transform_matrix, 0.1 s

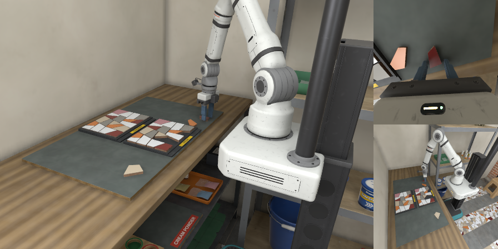R 392 -255 31, 0 0 -100, -21 -98 0, 40. Base. Camera -115 985 573, 41 -82 -40, -89 -46 4
matrix: 0.977 -0.213 -0.002 0.392 -0.213 -0.977 0.001 -0.255 -0.002 0.000 -1.000 0.031; gripper: 0.040
base: 0.000 0.000 0.000

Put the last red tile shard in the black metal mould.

matrix: 0.977 -0.213 -0.001 0.392 -0.213 -0.977 0.000 -0.255 -0.001 0.000 -1.000 0.031; gripper: 0.027
